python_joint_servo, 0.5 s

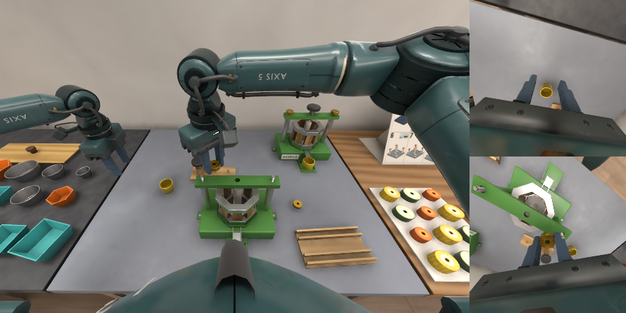R joints 106 6 -95 92 -74 87 -139, 398 51 233, 0 -1 -100, -69 73 -1, 27. L joints 103 61 -109 94 -85 82 -59, 477 353 151, 0 0 -100, 100 -1 0, 44. Torso joints 444. Base. Head 0 43. Camera 112 1 527, 73 0 -68, 0 -100 0
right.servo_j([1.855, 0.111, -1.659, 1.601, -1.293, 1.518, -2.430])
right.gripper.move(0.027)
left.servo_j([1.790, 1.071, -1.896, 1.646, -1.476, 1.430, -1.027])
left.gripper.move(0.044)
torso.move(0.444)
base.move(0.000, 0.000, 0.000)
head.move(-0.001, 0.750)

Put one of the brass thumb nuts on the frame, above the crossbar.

right.servo_j([1.823, 0.026, -1.649, 1.558, -1.319, 1.503, -2.540])
right.gripper.move(0.000)
